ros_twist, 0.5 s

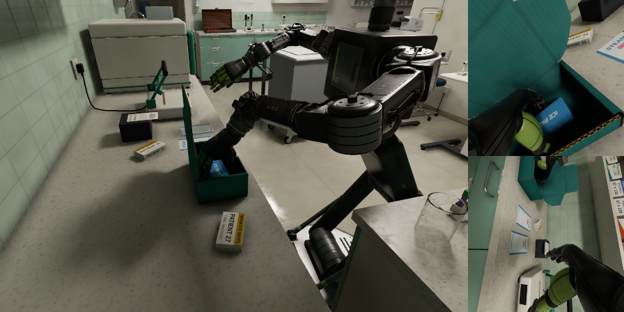R 480 -306 146, 64 -32 -70, 55 82 13, 96, tips 15 -12 123, 21 106 124, 4 106 125, -13 107 122, -28 104 102. L 533 159 27, -1 2 -100, -99 -14 0, 64, tips 15 -7 125, 21 -86 125, 4 -86 125, -12 -86 121, -28 -89 109. Base. Camera 556 831 464, -10 -86 -50, -99 11 0

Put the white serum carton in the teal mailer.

right_twist: {linear: {x: 0.000, y: 0.000, z: 0.000}, angular: {x: 0.00, y: 0.00, z: 0.00}}
right_gripper: {position: 0.096}
right_thumb: {thumb_x: 0.000, thumb_y: 0.000, thumb_z: 0.000}
right_index: {index_x: 0.000, index_y: 0.000, index_z: 0.000}
right_middle: {middle_x: 0.000, middle_y: 0.000, middle_z: 0.000}
right_ring: {ring_x: 0.000, ring_y: 0.000, ring_z: 0.000}
right_little: {little_x: 0.000, little_y: 0.000, little_z: 0.000}
left_twist: {linear: {x: -0.010, y: 0.013, z: 0.119}, angular: {x: 0.00, y: 0.00, z: -0.02}}
left_gripper: {position: 0.066}
left_thumb: {thumb_x: 0.000, thumb_y: 0.000, thumb_z: 0.000}
left_index: {index_x: 0.000, index_y: -0.002, index_z: 0.000}
left_middle: {middle_x: 0.000, middle_y: 0.000, middle_z: 0.000}
left_ring: {ring_x: 0.000, ring_y: -0.004, ring_z: 0.002}
left_little: {little_x: 0.000, little_y: -0.002, little_z: 0.000}
cmd_vel: {linear: {x: 0.000, y: 0.000}, angular: {z: 0.000}}
